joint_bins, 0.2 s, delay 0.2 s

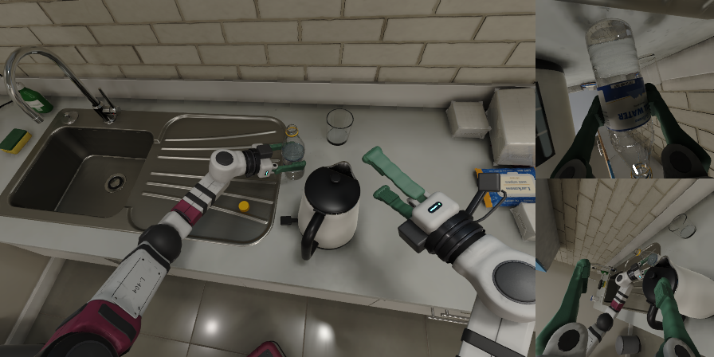R joints 75 -6 30 -100 63 4, 575 196 336, 11 97 -23, 21 -25 -95, 100. L joints 21 44 43 -64 39 94, 596 456 92, 90 -24 -37, 26 97 0, 58. Torso joints 839. Camera 332 88 741, 21 47 -86, 81 -58 -12

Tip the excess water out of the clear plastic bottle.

128 128 128 128 128 128 255 128 132 135 118 128 136 143 128
